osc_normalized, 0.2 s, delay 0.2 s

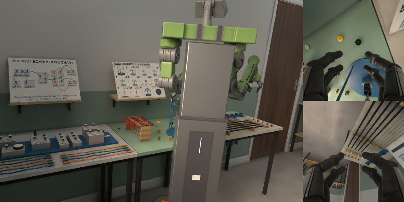R 428 -519 378, 35 -31 -88, 53 84 -9, 39, tips 18 -28 147, 18 27 146, -18 27 146, -18 -27 146. L 538 73 198, 8 23 -97, 6 -97 -23, 49, tips 19 33 146, 18 -33 147, -18 -33 146, -18 33 146. Base. Camera -1411 306 639, 98 -1 -22, 0 -100 7

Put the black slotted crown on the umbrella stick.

[0.000, 0.000, 0.000, 0.000, 0.000, 0.000, 0.37, 0.000, 0.000, 0.000, 0.000, 0.000, 0.000, 0.000, 0.000, 0.000, 0.000, 0.000, 0.000, 0.033, 0.042, -0.274, -0.108, 0.140, -0.194, 0.21, 0.000, 0.000, 0.000, 0.000, 0.000, 0.000, 0.000, 0.000, 0.000, 0.000, 0.000, 0.000, 0.000, 0.000, 0.000]
